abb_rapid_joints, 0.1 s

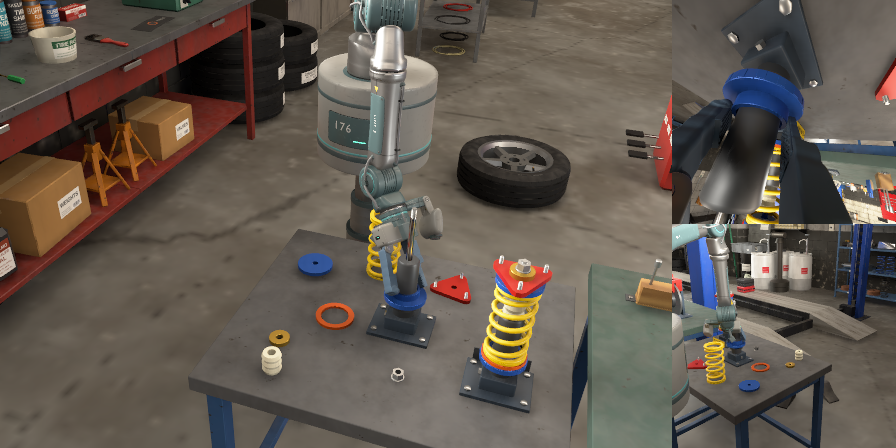R joints -28 70 105 -35 -39 4, 528 369 117, 34 59 -74, -87 50 1, 61. Torso joints 343. Base. Camera 1631 729 972, -76 -39 -53, -48 88 3
MoveAbsJ [-28.3,69.9,105.1,-35.1,-38.7,4.5], vmax, fine, tool0;
g_MoveTo 61.0;
Set_torso [343.1];
Set_base [0.0,0.0,0.0];

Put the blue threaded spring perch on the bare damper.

MoveAbsJ [-28.3,70.4,104.6,-34.9,-38.7,4.2], vmax, fine, tool0;
g_MoveTo 52.0;
Set_base [0.0,-0.1,0.0];
